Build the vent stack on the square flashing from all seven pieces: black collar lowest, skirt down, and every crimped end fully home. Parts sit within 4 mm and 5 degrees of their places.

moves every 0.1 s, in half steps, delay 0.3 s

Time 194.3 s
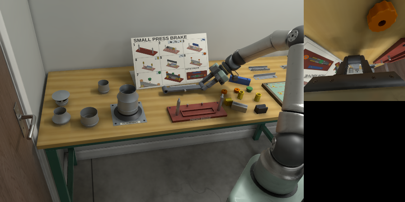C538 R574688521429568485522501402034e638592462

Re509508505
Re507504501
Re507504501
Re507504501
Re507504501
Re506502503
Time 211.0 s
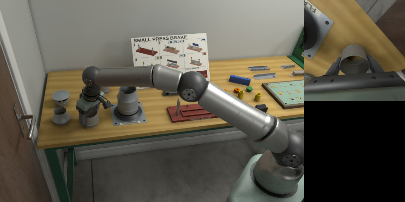C538 R443688454482598511447500415072e539618421

R500484500
R500464500
R501440501
R507422504
R517412511
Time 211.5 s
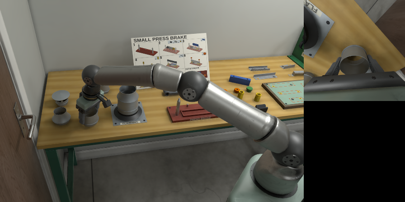C538 R443686454482598511447500415072e539618421

R527410515
R539416520
R550426526
R563438532
R572450535
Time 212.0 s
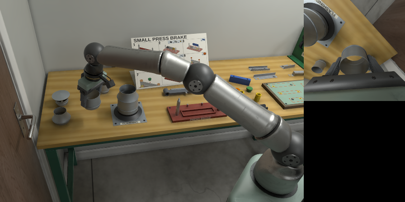C538 R449661457482598511447500415072e545607421

R580464538
R583476538
R581490533
R574502526
R554512518
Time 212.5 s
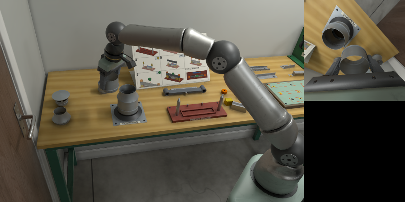C538 R469649467482598511447500415072e562588423

R533514512
R513510504
R504502501
hold
hold
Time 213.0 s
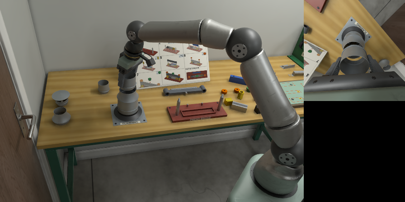C538 R482651472482598511447500415072e571581423

hold
hold
hold
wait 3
R499508501
R497516500
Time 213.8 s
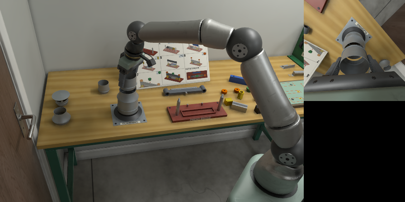C538 R482651472482598511447500415072e571581423

R497518500
R500516500
R501520501
R500524500
R500532500
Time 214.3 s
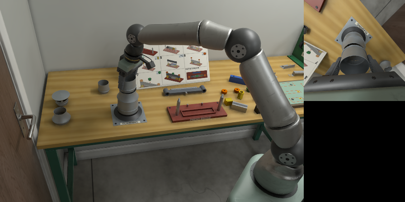C538 R482655472482598511447500415072e570581423

R500544500
R500548500
R500552500
R499554501
R497550500
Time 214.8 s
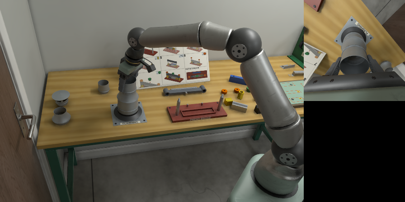C538 R482657472481597512447500415072e571581423

R497548500
hold
hold
hold
hold
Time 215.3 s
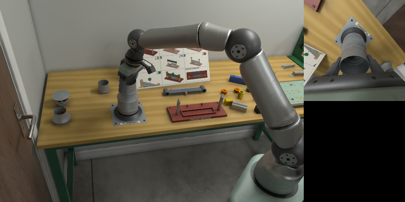C538 R482658472481598511447500415072e570582424

hold
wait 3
R499524501
R499504501
R500500500
hold
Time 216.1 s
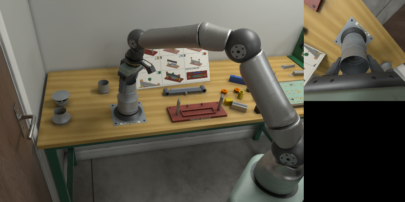C538 R482658472481598511447500415072e570582423

hold
hold
hold
hold
hold
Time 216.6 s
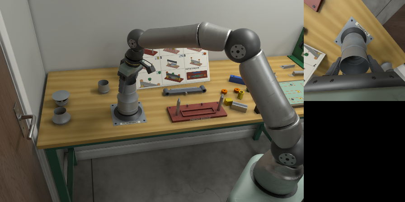C538 R482658472482598511447500415072e570582423

hold
hold
hold
hold
hold
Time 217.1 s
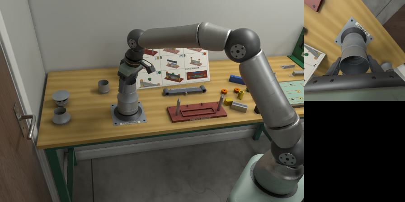C538 R482658472482598511447500415072e570581423

hold
hold
hold
hold
hold
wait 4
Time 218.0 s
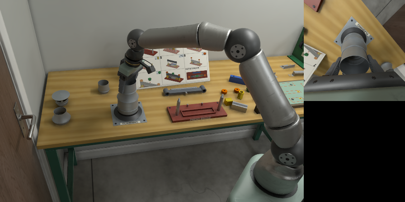C538 R482658472482598511447500415072e570581423

R500500500500500500521
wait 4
R500498500
R500492500
R500478500
R497464500
